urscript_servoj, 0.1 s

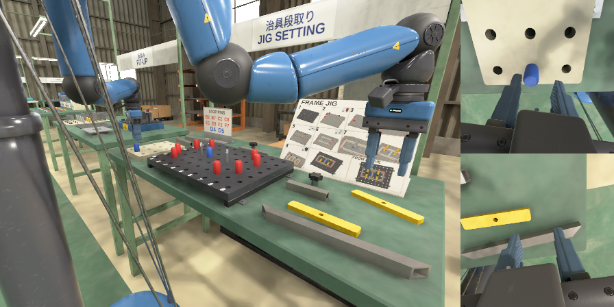R joints 42 12 95 0 -107 -42, 397 -500 162, 0 0 -100, 0 -100 0, 42. L joints 44 -7 105 0 -98 -56, 303 433 96, 0 0 -100, -20 -98 0, 40. Torso joints 831. Base. Camera -103 -557 306, 69 66 -29, 69 -72 0
servoj([0.7315, 0.2086, 1.6588, -0.0004, -1.8685, -0.7317]) # right
rq_move(140) # right
servoj([0.7756, -0.1235, 1.8386, 0.0050, -1.7169, -0.9800]) # left
rq_move(146) # left
set_torso([0.831])
set_base([0.000, 0.000, 0.0000])

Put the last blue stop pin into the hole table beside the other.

servoj([0.7322, 0.2092, 1.6573, -0.0005, -1.8677, -0.7324]) # right
rq_move(139) # right
servoj([0.8001, -0.1158, 1.7273, -0.0030, -1.6083, -1.0058]) # left
set_base([0.000, 0.000, -0.0001])
